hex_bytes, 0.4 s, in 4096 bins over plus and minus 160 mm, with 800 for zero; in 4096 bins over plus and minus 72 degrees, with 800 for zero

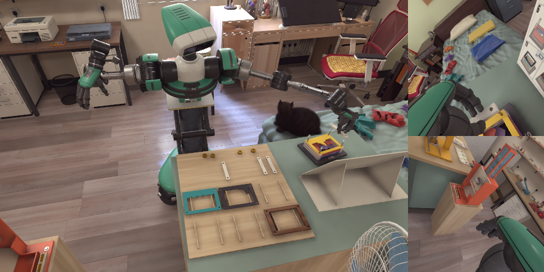R -471 616 940, 0 100 0, -50 0 -86, 96, tips 15 -12 123, 21 106 124, 4 106 125, -13 107 122, -28 104 102. L 665 790 936, -1 100 -1, -94 -1 -33, 12, tips 15 -34 124, 24 -60 125, 6 -60 125, -10 -43 56, -22 -41 51. Base. Camera 925, 0 66 75, 100 0 0

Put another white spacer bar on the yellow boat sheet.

8008008008008008000008008008008008008008008008008008008008008008007E97A68668057F67DCFFF800800800800800800800800800800800800800800800800800800
